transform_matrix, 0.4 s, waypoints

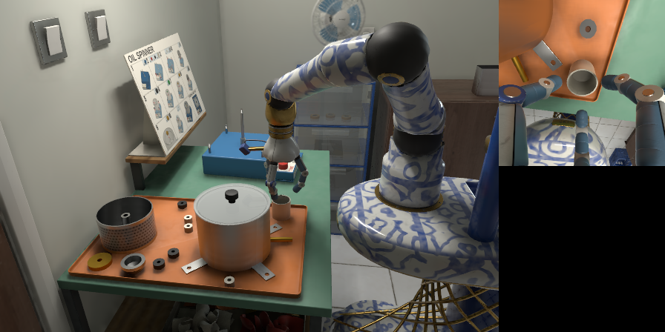R 376 17 92, 0 -1 -100, -33 -94 1, 59, tips 0 -38 146, 32 18 146, -32 19 146. Base. Camera 280 899 594, 18 -88 -44, -98 -18 -4
matrix: 0.943 -0.333 -0.003 0.376 -0.333 -0.943 -0.006 0.017 0.000 0.007 -1.000 0.092; gripper: 0.059; thumb: 0.000 -0.038 0.146; index: 0.032 0.018 0.146; middle: -0.032 0.019 0.146
base: 0.000 0.000 0.000

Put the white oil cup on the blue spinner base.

matrix: 0.943 -0.333 -0.003 0.376 -0.333 -0.943 -0.004 0.016 -0.001 0.005 -1.000 0.070; middle: -0.033 0.019 0.146
